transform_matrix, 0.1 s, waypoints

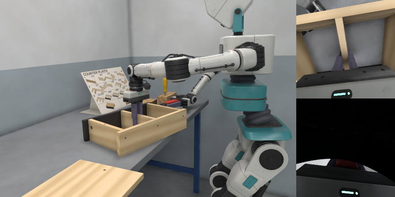R 445 -130 66, 56 83 0, -83 56 0, 42. L 535 174 51, 1 1 -100, 53 85 1, 18. Base. Camera 246 1254 420, 21 -95 -21, -98 -20 -3
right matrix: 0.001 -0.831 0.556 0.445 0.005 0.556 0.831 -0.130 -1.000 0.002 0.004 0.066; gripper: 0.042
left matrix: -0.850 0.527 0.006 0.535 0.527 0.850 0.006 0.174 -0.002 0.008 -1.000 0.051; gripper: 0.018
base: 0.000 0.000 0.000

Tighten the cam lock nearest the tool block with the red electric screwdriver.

right matrix: 0.005 -0.837 0.547 0.446 0.000 0.548 0.837 -0.122 -1.000 -0.004 0.003 0.068; gripper: 0.032
left matrix: -0.839 0.545 0.001 0.530 0.545 0.839 -0.003 0.166 -0.003 -0.002 -1.000 0.054; gripper: 0.000
base: -0.001 0.000 0.000
